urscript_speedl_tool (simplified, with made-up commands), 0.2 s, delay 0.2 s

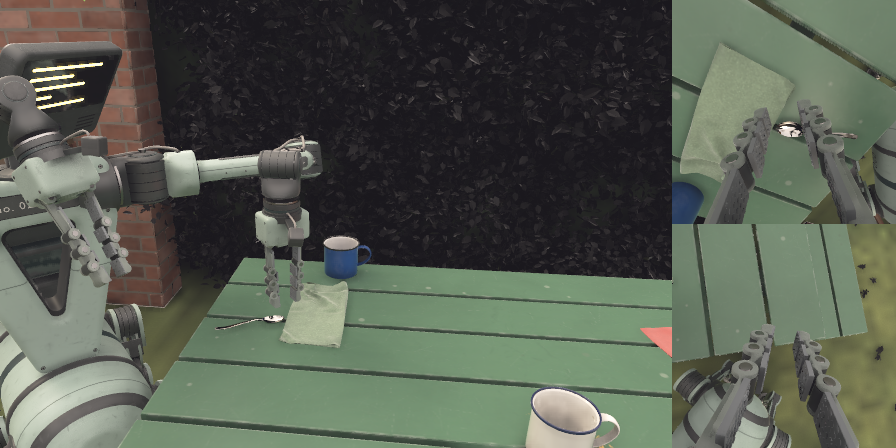R -308 299 604, 45 86 -23, -45 0 -90, 22. L -93 454 809, 0 100 0, -83 0 -56, 31. Camera 553, 0 36 93, 100 -1 0

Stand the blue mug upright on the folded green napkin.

right: speedl(in_tool([0.000, 0.000, 0.000, 0.00, 0.00, 0.00]), a=5)
right: rq_move(207)
left: speedl(in_tool([-0.111, -0.208, -0.048, 0.00, 0.01, -0.96]), a=5)
left: rq_move(100)
